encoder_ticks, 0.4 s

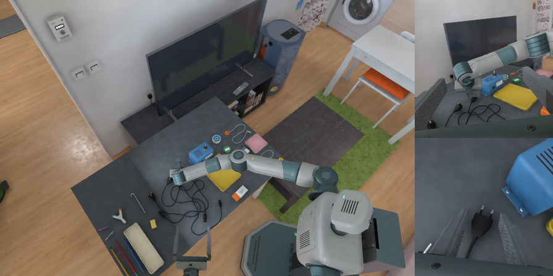R joints 74 12 -83 45 -137 94 111, 815 -291 768, 13 -56 -82, -97 -22 0, 52. L joints 37 24 -3 106 -80 76 -35, 629 119 1073, 22 -97 -7, -97 -22 3, 128. Torso joints 636. Camera 549 361 2287, 10 -51 -85, -97 -24 4
2893,2186,1103,2556,495,3118,3312,52,2468,2323,2009,3254,1137,2910,1647,128,636

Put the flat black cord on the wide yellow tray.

2890,2186,1102,2556,494,3114,3313,52,2467,2323,2009,3254,1137,2910,1647,128,636
